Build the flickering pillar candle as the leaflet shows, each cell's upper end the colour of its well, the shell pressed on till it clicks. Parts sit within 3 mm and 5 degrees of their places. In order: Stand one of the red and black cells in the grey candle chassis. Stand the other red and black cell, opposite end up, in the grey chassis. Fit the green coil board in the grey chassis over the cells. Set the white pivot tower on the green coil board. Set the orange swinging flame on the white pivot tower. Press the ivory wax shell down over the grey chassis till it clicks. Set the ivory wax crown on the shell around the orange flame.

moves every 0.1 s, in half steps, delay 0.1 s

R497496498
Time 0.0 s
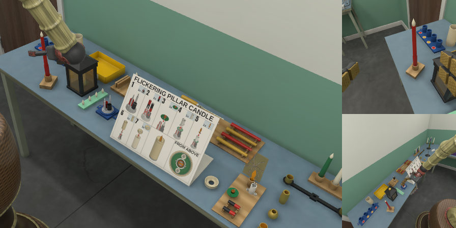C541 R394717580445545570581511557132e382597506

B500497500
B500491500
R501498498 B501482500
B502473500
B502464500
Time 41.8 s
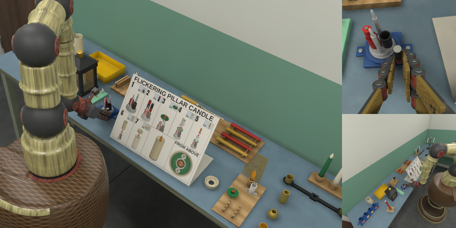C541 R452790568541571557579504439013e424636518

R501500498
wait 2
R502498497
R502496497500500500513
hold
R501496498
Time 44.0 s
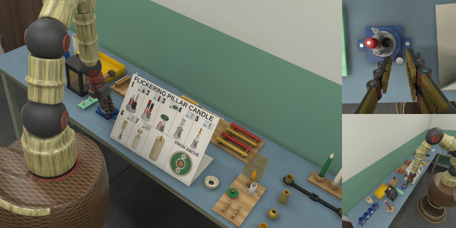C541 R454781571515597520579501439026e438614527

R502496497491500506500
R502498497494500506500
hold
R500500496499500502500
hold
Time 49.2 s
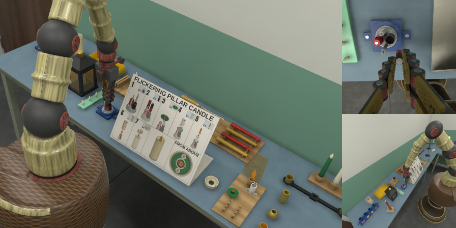C541 R455767575499600499579500439012e443607524

R504500535
R503500518
hold
hold
R502496497
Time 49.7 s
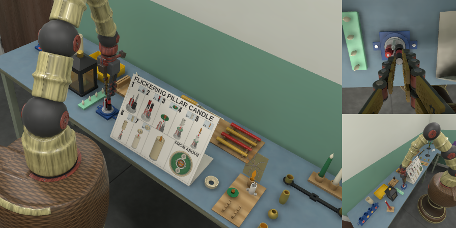C541 R455767581499600499579500439012e443609527

hold
R503502499
R501506498501502498500
R501508498
R499510497
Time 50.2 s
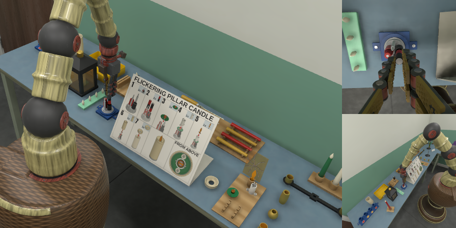C541 R455768582500600499579499438012e443610528

R501512498
R502516497
R502518497
R500518496
R501510498
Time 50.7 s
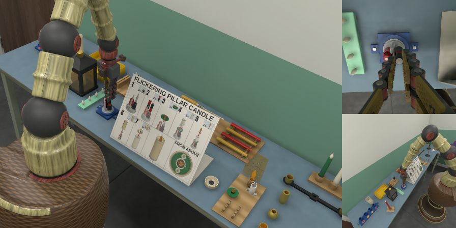C541 R455773581500600499579499438012e444613531

R501504498
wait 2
R501496498
hold
R501496498500500500506
hold
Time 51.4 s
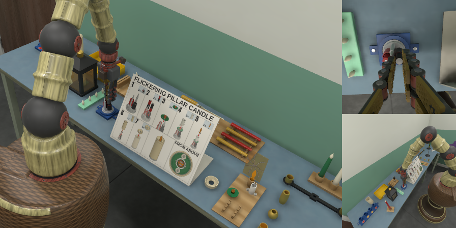C541 R455774581500600499579499438012e444613531

hold
hold
hold
hold
hold
R501480498
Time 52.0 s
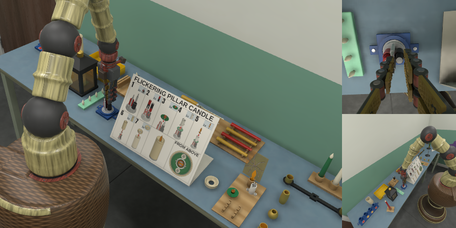C541 R455774581500600499579499438018e444613531

R499456497
R502434489505506496500
R503424476507514493540
R504410464512520489540
R503400457515526484540
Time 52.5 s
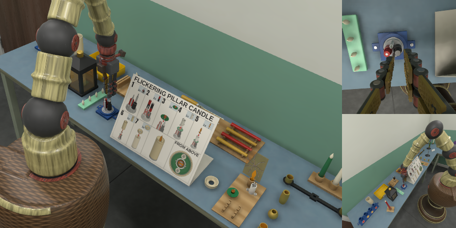C541 R456758578505600505573499432018e440601517

R503396454518528483540
R504398453518528483540
R513406449517530485538
R522416446517532487500
R536432435516534489500
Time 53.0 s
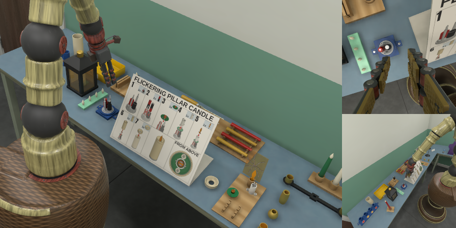C541 R457734566522596517554503416041e431585486

R550446425513536491500
R563464419509538494500
R572476415508538495500
R578488414505538496500
R579496415504536498500
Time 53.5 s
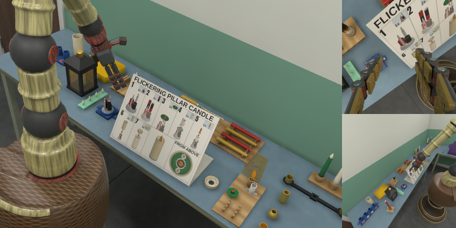C541 R472724546533592519524511404059e430581465

R583504417501534498500
R584510416501534498500
R584514418499534497500
R584518418499532497500
R584520418499532497500
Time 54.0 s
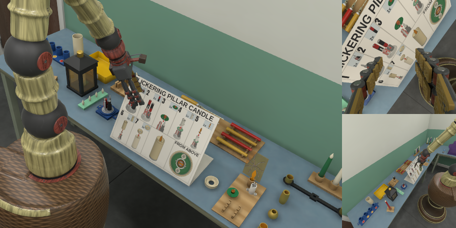C541 R496727523538592509491513401059e432582463

R583522420499530497500
R584526423498530496500
R586528424498532496500
R586530427498532499500
R585532428500532500500
